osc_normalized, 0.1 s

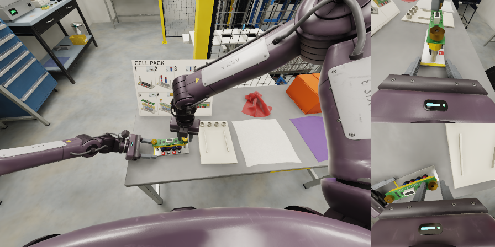R 445 -36 96, 0 0 -100, -25 -97 0, 36. L 445 115 16, 1 -89 -45, -100 -1 0, 64. Base. Head -6 53. Camera 130 -5 624, 60 -6 -80, -10 -100 0

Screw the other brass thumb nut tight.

[0.001, -0.001, 0.002, -0.001, 0.001, 0.003, 0.99, 0.000, 0.000, 0.000, 0.000, 0.000, 0.000, 0.02, 0.000, 0.000, 0.000, 0.000, 0.000]
